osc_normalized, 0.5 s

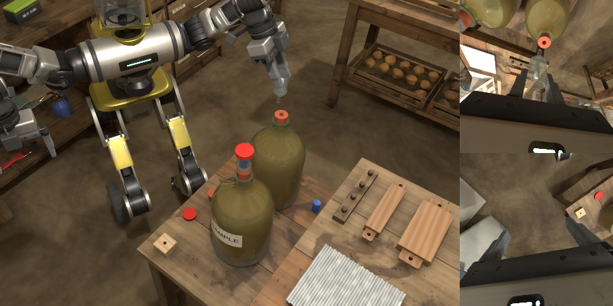R 381 -355 378, 0 0 -100, 0 100 0, 110. L 474 265 466, 37 25 -89, -58 81 -1, 35. Base. Camera 1160 -209 1116, -60 29 -75, 44 90 0

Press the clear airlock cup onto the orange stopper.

[0.000, 0.000, 0.000, 0.000, 0.000, 0.000, -1.00, -0.001, 0.063, -0.093, 0.029, -0.035, -0.017, 0.55, 0.000, 0.000, 0.000]
